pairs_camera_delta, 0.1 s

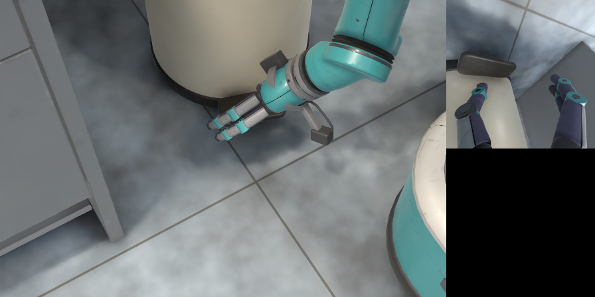R 24 -54 1015, -59 25 77, -56 55 -62, 96, tips 0 -59 122, 10 52 124, -10 52 124. Camera 948, -2 -50 -87

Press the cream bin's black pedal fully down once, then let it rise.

position x=-8 y=-2 z=-44 rotation rx=-0.8 ry=-0.5 rz=-2.6 grip=+10 thumb thumb_x=+0 thumb_y=-3 thumb_z=+1 index index_x=+0 index_y=+11 index_z=-1 middle middle_x=+0 middle_y=+11 middle_z=-1
